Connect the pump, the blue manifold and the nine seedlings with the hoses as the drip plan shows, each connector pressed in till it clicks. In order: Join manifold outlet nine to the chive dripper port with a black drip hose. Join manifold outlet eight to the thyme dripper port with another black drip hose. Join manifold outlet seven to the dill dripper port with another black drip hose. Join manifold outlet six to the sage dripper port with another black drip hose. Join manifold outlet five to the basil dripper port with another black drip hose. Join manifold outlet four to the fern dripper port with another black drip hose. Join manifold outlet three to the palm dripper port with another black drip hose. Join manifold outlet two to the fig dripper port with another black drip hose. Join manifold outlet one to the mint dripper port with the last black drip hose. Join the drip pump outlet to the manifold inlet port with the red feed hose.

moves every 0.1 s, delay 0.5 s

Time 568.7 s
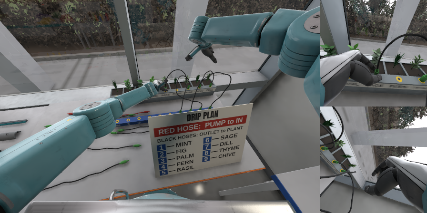C551 R567572388571571500500500600023t515520624i515573625m507544574e571522303 L509627394565569531547496412006t519468624i518440626m507455563e453572298 E500550

Lm499500505
hold
hold
L499490500m500500501
L498482500t500497500i500504500m500500501
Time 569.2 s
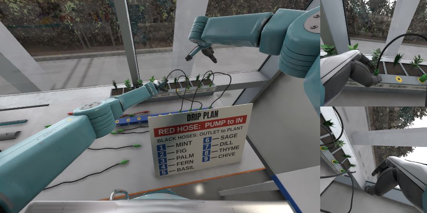C551 R567572388571571500500500600023t515520624i515573625m507544574e571522303 L509627394565569531547496412009t517471624i516436626m507457569e453572298 E500550

L498486500t499495500i500506500
Li500506500
Lt499496500i500505500
L500500500t500496500
Lt501497499i501505498
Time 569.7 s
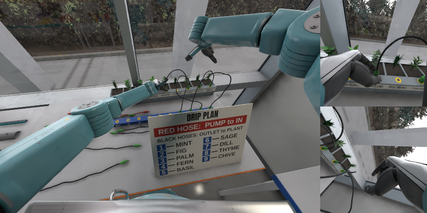C551 R567572388571571500500500600023t515520624i515573625m507544574e570522303 L509624394565569532547496412009t516471624i516436626m506457573e451572298 E500550

Lt501488496i502513495m500500498
L499502499t502484494i503517493m500500497
L498504498t502486495
L498507498t502483494i503517493m500500497
L498509499t502481493i504519492m500500497
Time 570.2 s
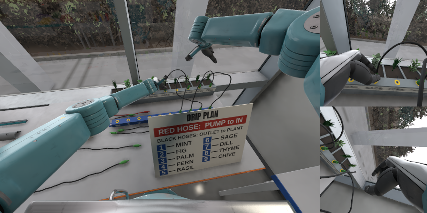C551 R567572388571571500500500600023t515520624i515573625m507544574e571522303 L508622394565569531547496412000t515465624i516443626m506457574e448571299 E500550

Lt502480492i504520491m500500497
Lt501479492m500500497
L500507499t501481493i504518492m500500497
Lt500483494i503516493m500500497
Lt500485495i502514494m500500497
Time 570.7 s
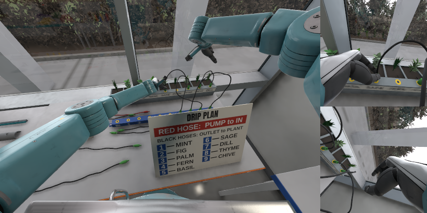C550 R567572388571571500500500600023t515520624i515573625m507544574e571522303 L508623394566568532547496412000t516463624i516447625m506457570e447572299 E500550

L500509499t500488496i502512496m500500497
L499511498t500489496i502511496m500499498
L499514498i502510496m500499498
L498516498t499491497i502509497
L499517497t498491498i501507498
L499515498t498490497i501509497
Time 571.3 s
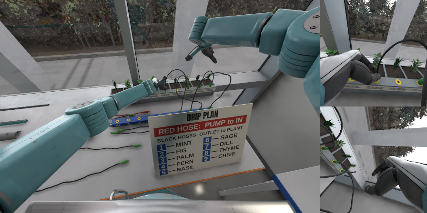C550 R567572388571571500500500600023t515520624i515573625m507544574e571522303 L508623394566568532547496412000t517464624i516447625m506456565e448572299 E500550

L498516498t498493498i500505498m500500501
Lm500500503
hold
hold
L500507499
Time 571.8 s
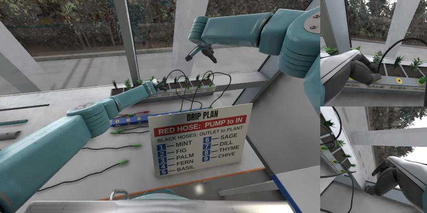C550 R567572388571571500500500600023t515520624i515573625m507544574e571522303 L508625394566568532546497411000t518465624i518447625m506455563e448573299 E500550

L501500500t497496499i499500500m500501502e499495503
L502499500t497502500i498493501m500499503
Rt500503500i500498500 L500497499t498501500m500500505
Rt500505500i500496500 L495485498500500501500t499506500i499489500
Rt500505500i500496500 L488471496500500502500i499491500
